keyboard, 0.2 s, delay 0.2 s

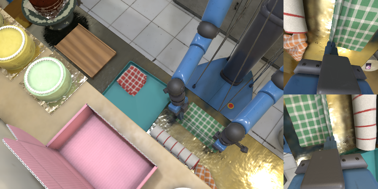R 131 1203 295, 16 91 -38, -67 -18 -72, 2. L 296 1207 144, -13 98 -14, 67 19 72, 2. Base. Camera 2078, -5 94 33, 100 5 0

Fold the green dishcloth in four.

R> d10 f7 w12 x1 L> d10 f7 w11 x1
